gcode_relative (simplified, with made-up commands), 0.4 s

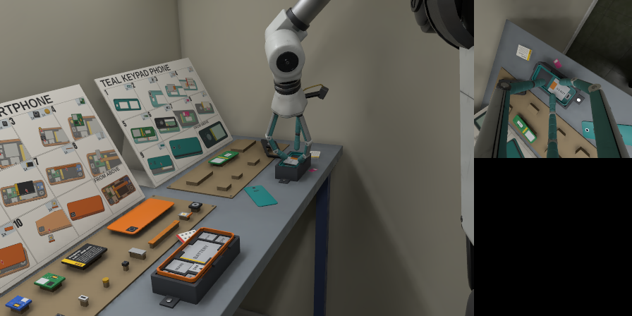R 254 -702 55, -5 -40 -91, 24 88 -40, 34, tips 0 -25 200, 19 11 202, -20 10 202. Base. Camera 204 380 431, 17 -93 -33, -99 -17 -4

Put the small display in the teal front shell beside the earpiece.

G91 G1 X-1.4 Y-2.1 Z-1.9 A1.4 B-0.5 C0.3 S18.5
